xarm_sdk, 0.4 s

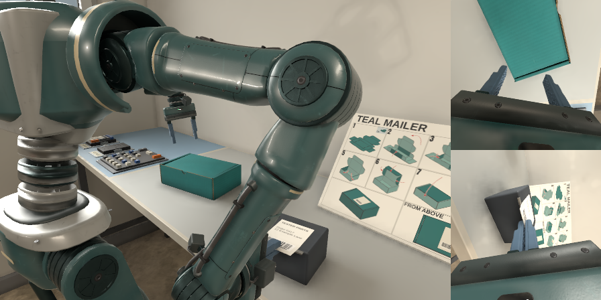R 167 -435 80, 98 -3 -20, 20 0 98, 2. L 484 93 152, 0 -18 -98, -81 57 -11, 71. Base. Camera -274 -650 422, 77 57 -29, 59 -81 -2
right.set_servo_cartesian([166.8, -435.4, 79.9, 101.6, 0.3, 88.4])
right.set_gripper_position(12)
left.set_servo_cartesian([483.8, 92.6, 152.0, -173.7, -8.3, -125.8])
left.set_gripper_position(545)
base.move(0.0, 0.0, 0.0)

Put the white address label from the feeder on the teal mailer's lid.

right.set_servo_cartesian([167.0, -435.5, 82.1, 102.4, 0.4, 88.5])
right.set_gripper_position(1)
left.set_servo_cartesian([484.2, 92.2, 151.5, -173.8, -8.3, -125.8])
base.move(0.3, 0.2, 0.0)
